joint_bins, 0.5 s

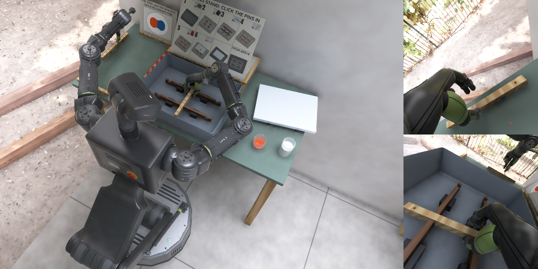R joints 79 23 -66 76 109 -81 -33, 480 -6 841, -23 5 -97, 2 100 5, 12, tips 16 33 124, 24 60 125, 6 60 125, -10 43 56, -22 42 51. L joints 102 40 -108 40 64 -89 88, 602 552 861, 0 5 -100, -1 -100 -5, 38, tips 15 -20 124, 24 -73 126, 6 -74 125, -10 -40 66, -21 -39 60. Torso joints 237. Base. Camera -415 -462 2002, 51 21 -84, 46 -89 6

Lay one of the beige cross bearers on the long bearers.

128 129 129 127 128 127 127 0 128 128 128 128 128 128 128 128 128 128 128 128 128 128 128 128 128 128 128 128 128 128 101 128 128 128 128 128 128 128 128 128 128 128 128 128 128 128 128 128 128 128
